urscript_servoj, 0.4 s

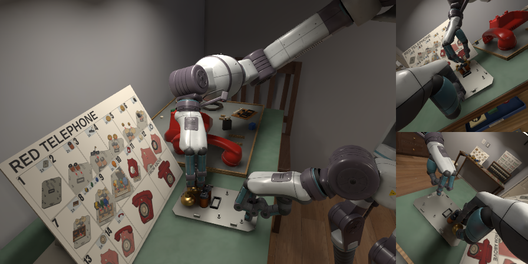R joints 57 32 -46 90 70 -66 -35, 714 -70 60, 2 3 -100, 34 94 4, 19, tips 21 38 153, 34 77 155, 9 78 155. L joints 34 40 -41 113 35 -45 10, 625 78 23, 21 -17 -96, -75 60 -27, 0, tips 30 -54 100, 25 -64 155, 8 -54 93. Torso joints 523. Base. Camera 924 523 503, -31 -84 -44, -94 34 1
servoj([0.9901, 0.5591, -0.7999, 1.5745, 1.2243, -1.1500, -0.6140]) # right
rq_move(213) # right
set_thumb([0.021, 0.038, 0.153]) # right
set_index([0.034, 0.077, 0.155]) # right
set_middle([0.009, 0.078, 0.155]) # right
servoj([0.5998, 0.7039, -0.7175, 1.9643, 0.6046, -0.7767, 0.1727]) # left
rq_move(255) # left
set_thumb([0.030, -0.054, 0.100]) # left
set_index([0.025, -0.064, 0.155]) # left
set_middle([0.008, -0.054, 0.093]) # left
set_torso([0.523])
set_base([0.000, 0.000, 0.0000])

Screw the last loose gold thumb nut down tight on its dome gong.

servoj([1.1101, 0.4818, -0.8476, 1.3465, 1.5020, -1.3966, -1.1704]) # right
servoj([0.6010, 0.7014, -0.7221, 1.9569, 0.6025, -0.7812, 0.1700]) # left
set_thumb([0.030, -0.055, 0.100]) # left
set_index([0.024, -0.067, 0.155]) # left
set_base([0.000, 0.000, -0.0003])
